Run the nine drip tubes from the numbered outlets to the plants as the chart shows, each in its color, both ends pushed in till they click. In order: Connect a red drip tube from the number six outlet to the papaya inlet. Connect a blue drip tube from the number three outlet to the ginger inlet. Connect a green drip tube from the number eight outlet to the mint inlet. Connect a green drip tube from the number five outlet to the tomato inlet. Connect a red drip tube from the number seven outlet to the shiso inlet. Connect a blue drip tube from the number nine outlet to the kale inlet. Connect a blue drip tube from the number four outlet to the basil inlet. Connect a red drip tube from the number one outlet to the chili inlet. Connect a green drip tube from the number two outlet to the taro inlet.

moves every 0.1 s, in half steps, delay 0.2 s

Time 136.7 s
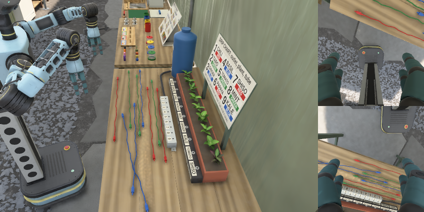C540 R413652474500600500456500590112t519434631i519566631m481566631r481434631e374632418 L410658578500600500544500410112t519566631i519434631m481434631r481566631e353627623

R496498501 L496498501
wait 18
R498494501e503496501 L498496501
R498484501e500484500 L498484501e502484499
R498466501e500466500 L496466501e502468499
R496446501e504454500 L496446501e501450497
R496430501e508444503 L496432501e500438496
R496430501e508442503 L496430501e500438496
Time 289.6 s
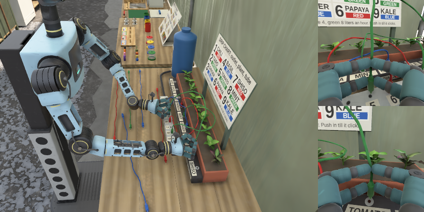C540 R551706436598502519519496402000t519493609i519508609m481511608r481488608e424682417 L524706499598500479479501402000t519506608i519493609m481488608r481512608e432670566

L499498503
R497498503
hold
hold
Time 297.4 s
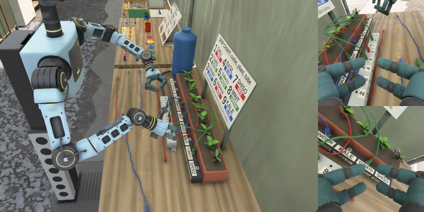C540 R525694438577563509550449430017t519484609i519516609m481516609r481484609e420674391 L504692525527553419404518479017t519516609i519483609m481483609r481517609e423642602

R465552509470452556500 L492554638567518485500
R469558508472448556500 L494562631569506491500
R472564506474446555500 L495568622569496495500
R476568505476446554500 L499572610569488502500
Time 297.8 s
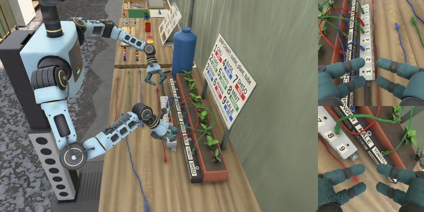C540 R519702440553584511578457455017t519484609i519516609m481516609r481484609e429669388 L503700546523574437405530500017t519516609i519483609m481483609r481517609e421636605

R480568503475446552500 L501574598567484507500
R484566504478446549500 L504574580564480512500
R488562502478448545500 L505570564557478515500
R492556501483454539500 L507562547551478515500
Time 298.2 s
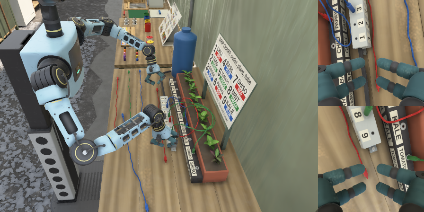C540 R515713440525596510596477485017t519484609i519516609m481516609r481484609e438666392 L503712563524591467404527504017t519516609i519483609m481483609r481517609e422635605

R494546500484462532500 L508552533542480516500
R496536501488470524500 L507540519533482513500
R497526499491478516500 L506530511525486510500
R497516499
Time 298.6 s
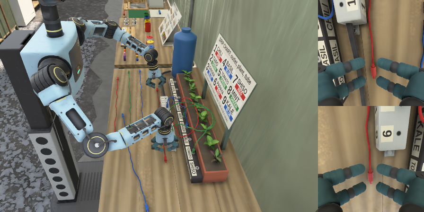C540 R514722441504600504600495508017t519484609i519516609m481516609r481484609e446665398 L504721569518598492402518499017t519516609i519483609m481483609r481517609e428638600

R497508499497492503500 L501508502510496503500
hold
hold
hold
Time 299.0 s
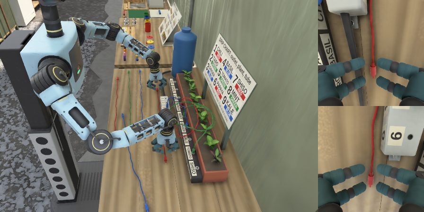C540 R514724440500600502599500515017t519484609i519516609m481516609r481484609e447665400 L505723570515599499401515497017t519516609i519483609m481483609r481517609e431639599

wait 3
L499500496
R499500498
hold
L497500499
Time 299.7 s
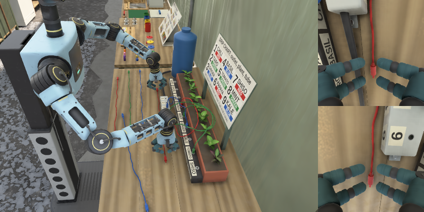C540 R514724440500600502599500515017t519484609i519516609m481516609r481484609e448665400 L505723570515599499401515497017t519516609i519483609m481483609r481517609e431639598

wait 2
R498520494500508500500 L499520496499496498500
R498540490500514500500 L499540496499492496500
R498550490501516502500 L499550496499492496500
R499546492500510500500 L499546498e511516485
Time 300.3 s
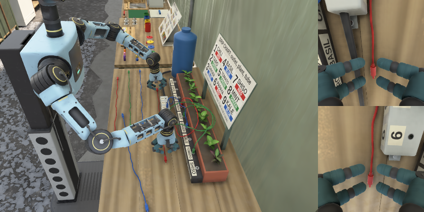C540 R514725440500600502599500513017t519484609i519516609m481516609r481484609e447665401 L505725570516599499401516496017t519516609i519483609m481483609r481517609e431640597

R499534496 L499532498
R499522498t500505500i500495500m500495500r500505500 L497522499t500495500i500505500m500505500r500495500
R497512499 L497512499
R497506499500500500500t500505500i500495500r500505500 Lt500495500i500505500m500505500r500495500
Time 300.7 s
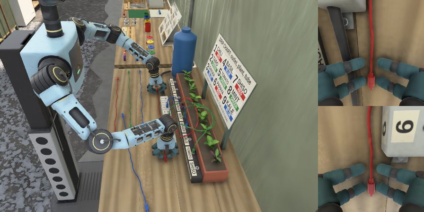C540 R514732439500600502600500508016t519484609i519516609m481516609r481484609e447666402 L505732570517599499402517493017t519516609i519483609m481483609r481517609e433642596

Rt500505500i500495500m500501500r500499500 Lt500495500i500505500r500496501
Rt500505500i500495500 Lt500495500i500505500m500500499r500501501
Rt500505500i500495500 Lt500495500i500505500m500500499
Rt500505500i500495500m500501501r500499501 Lt500495500i500505500
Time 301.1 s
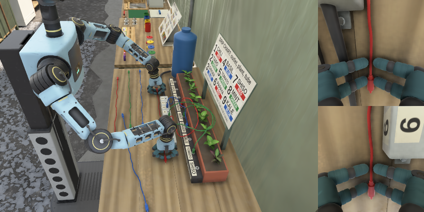C540 R514733439500600501600500508003t519491609i519510609m481513608r481487608e447666403 L505733570517599499402517493004t519509609i519489609m481487610r481511608e433642595

Rt500501500i500499500m500500501 Lt500495500i500505500
Rt500502498i500496497m500496498r500504498 Lt500499499i500502499r500501501
R499498498t500504496i500493495m500493496r500507496 L499496498t500497497i500505496m500504498r500497499
R499486498t500505496i500491494m500492495r500508495 L499484498t500495496i500508494m500507496r500494497
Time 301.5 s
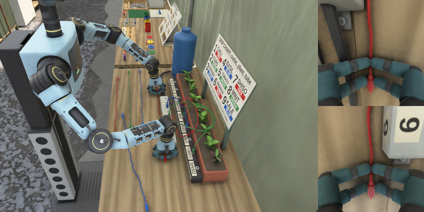C540 R514733439500600502600500508000t519493609i519509609m481514608r481486609e447666403 L505733570517599499402517493000t519506610i519492611m481486609r481512608e433642595

R497464499i500492495m500493496r500507496 L499464498t500494495i500510493m500509495r500492496
R497446499 L497446499
R496452500 L497450499i500509493m500508495
hold
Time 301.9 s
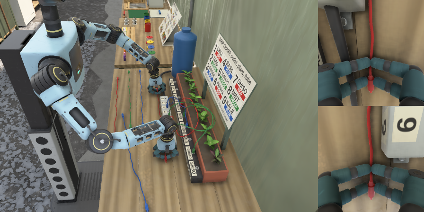C540 R514731439500600502600500508000t519493609i519508608m481512608r481488608e447666401 L505730569517599499402517493000t519506609i519493610m481488609r481511608e432641597

L498486501
hold
hold
R497498499
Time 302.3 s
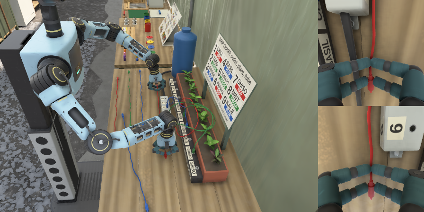C540 R514726439500600501600500508000t519493609i519508608m481512608r481488608e447665401 L505725569517599499402517493000t519506609i519493610m481488609r481511608e431639598

hold
hold
R497498499
hold
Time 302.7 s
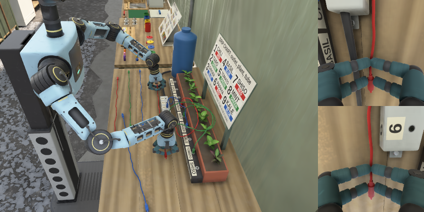C540 R514726439500600501600500508000t519493609i519508608m481512608r481488608e447665400 L505725570517599499402517493000t519506609i519493610m481488609r481511608e431639598

hold
L465508492501500508500
L430516486501500519500
L400526478500500528500
R497498499 L393528478498500529500
L416526482498500522500
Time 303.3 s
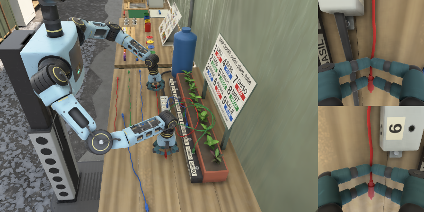C540 R514726439500600501600500508000t519493609i519508608m481512608r481488608e447665400 L500727568512599500401512493000t519506609i519493610m481488609r481511608e429640599

L449522489
L477518496
L493514498
L497510499t500498497i500505495m500505496r500496497
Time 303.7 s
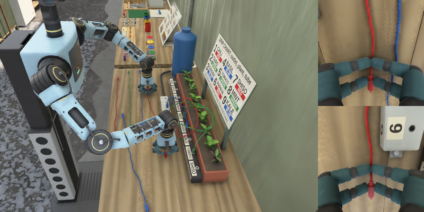C540 R514726439500600501600500508000t519493609i519508608m481512608r481488608e447665400 L488730566502600499400502493000t519506609i519493610m481488609r481511608e427640600

Lt500505499i500497498m500499499r500502500
L497502499t500510500i500491499m500496500r500505501
Lt500510500i500490500m500495500r500505501
Lm500496501r500505501
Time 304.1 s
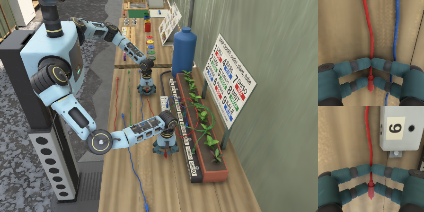C540 R514726439500600501600500508000t519493609i519508608m481512608r481488608e447665400 L487732566500600499400500493000t519507609i519492609m481488609r481512608e427641600

Lt500502500i500497500r500502500
hold
Lm500501500
L497502499m500501500
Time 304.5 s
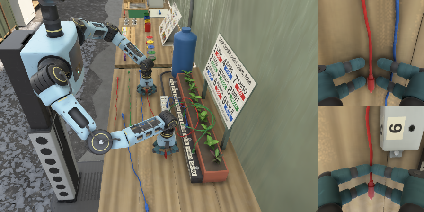C540 R514726439500600501600500508000t519493609i519508608m481512608r481488608e447665400 L487732566500600499400500493017t519517609i519483609m481483609r481517609e427641600

L497504499
hold
L497504499t500495500i500504500m500505500r500495500
hold
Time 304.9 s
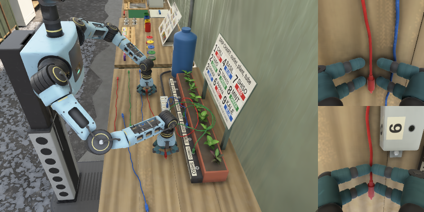C540 R514726439500600501600500508000t519493609i519508608m481512608r481488608e447665400 L487733566500600499400500493017t519516609i519483609m481484609r481517609e427641599

Lt500495500i500504500m500505500
L498504501t500495501i500504501m500499501r500501501
Lt500495500i500504500
Lt500495500i500505500
